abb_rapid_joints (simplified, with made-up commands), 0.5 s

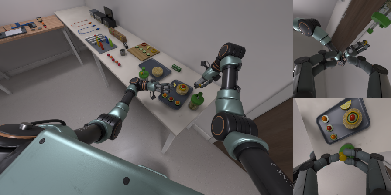R joints 56 -9 56 8 -110 52, 655 -107 189, 0 22 -98, 75 -65 -14, 7, tips 0 -13 129, 12 11 130, -12 11 131. L joints 28 2 58 107 -92 -153, 564 32 222, 0 -97 25, 87 -13 -48, 22, tips 0 20 130, 12 -19 131, -12 -19 130. Torso joints 731. Base. Head 20 53. Camera 125 26 684, 56 21 -80, 34 -94 0
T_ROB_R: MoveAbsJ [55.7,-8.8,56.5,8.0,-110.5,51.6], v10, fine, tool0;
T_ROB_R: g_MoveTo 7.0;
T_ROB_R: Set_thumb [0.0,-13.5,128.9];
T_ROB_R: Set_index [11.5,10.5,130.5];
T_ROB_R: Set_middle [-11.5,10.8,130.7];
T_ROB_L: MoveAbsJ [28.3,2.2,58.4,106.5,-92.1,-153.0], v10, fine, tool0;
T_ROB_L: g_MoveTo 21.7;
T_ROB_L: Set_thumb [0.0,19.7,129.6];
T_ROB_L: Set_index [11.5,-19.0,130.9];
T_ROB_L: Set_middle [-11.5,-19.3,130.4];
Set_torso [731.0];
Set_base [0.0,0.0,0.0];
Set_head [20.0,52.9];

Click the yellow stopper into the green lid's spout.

T_ROB_R: MoveAbsJ [61.2,-11.5,41.8,-6.1,-103.8,51.2], v150, fine, tool0;
T_ROB_R: g_MoveTo 0.0;
T_ROB_R: Set_thumb [0.0,-10.1,127.4];
T_ROB_R: Set_index [11.5,6.9,128.6];
T_ROB_R: Set_middle [-11.5,6.7,128.5];
T_ROB_L: MoveAbsJ [28.3,2.2,58.5,106.6,-92.1,-153.0], v10, fine, tool0;
T_ROB_L: Set_thumb [0.0,19.6,129.7];
T_ROB_L: Set_index [11.5,-19.3,130.8];
T_ROB_L: Set_middle [-11.5,-19.4,130.3];
Set_base [0.1,0.2,0.0];
Set_head [20.1,52.9];
